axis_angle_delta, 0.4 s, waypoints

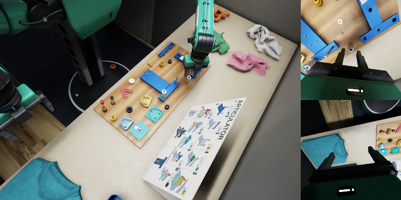R 429 -522 1086, 0 0 -100, 0 100 0, 110. L 644 116 889, 0 1 -100, 70 71 1, 38. Base. Camera 805 -487 1612, -26 42 -87, 77 63 7

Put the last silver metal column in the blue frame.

right position: 0.0 0.0 0.0; rotation: -0.95 0.31 -0.02 0.1
left position: 0.0 0.0 -3.2; rotation: -0.70 -0.53 0.47 0.6
base: 0.0 0.0 0.0
